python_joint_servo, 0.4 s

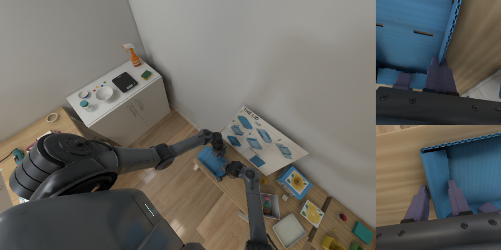R joints 25 14 -47 66 -61 -57 100, 417 -94 30, 0 3 -100, 0 100 3, 35. L joints 21 -9 -7 47 -40 -58 -45, 480 -11 29, -1 -43 -90, 100 -1 0, 2. Torso joints 726. Base. Camera 202 42 936, 29 28 -92, 71 -71 0
right.servo_j([0.431, 0.247, -0.826, 1.158, -1.070, -0.999, 1.741])
right.gripper.move(0.035)
left.servo_j([0.360, -0.150, -0.117, 0.818, -0.691, -1.018, -0.792])
left.gripper.move(0.002)
torso.move(0.726)
base.move(0.000, 0.000, 0.000)

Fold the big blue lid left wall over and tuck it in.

right.servo_j([0.434, 0.247, -0.832, 1.142, -1.069, -1.017, 1.740])
right.gripper.move(0.012)
left.servo_j([0.359, -0.151, -0.117, 0.816, -0.693, -1.019, -0.792])
left.gripper.move(0.000)
